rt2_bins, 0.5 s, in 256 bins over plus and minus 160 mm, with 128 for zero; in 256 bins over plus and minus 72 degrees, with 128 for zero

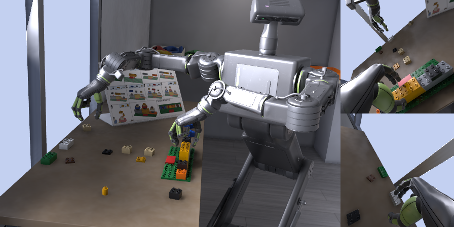R 455 -488 867, -1 1 -100, 88 -48 -1, 45, tips 15 17 124, 23 76 125, 6 77 125, -10 41 66, -22 39 59. L 328 -140 824, -1 -2 -100, -46 89 -1, 43, tips 15 -17 124, 24 -76 125, 6 -76 125, -10 -42 59, -22 -40 54. Base. Camera 1439 547 1293, -79 -54 -27, -58 81 6

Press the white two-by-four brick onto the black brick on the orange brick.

0 157 79 87 128 128 82 136 128 128 128 128 128 128 128 128 128 128 128 128 128 128 128 200 166 134 129 127 121 136 128 128 128 128 128 128 128 128 128 128 128 130 128 129 130 128 128 128
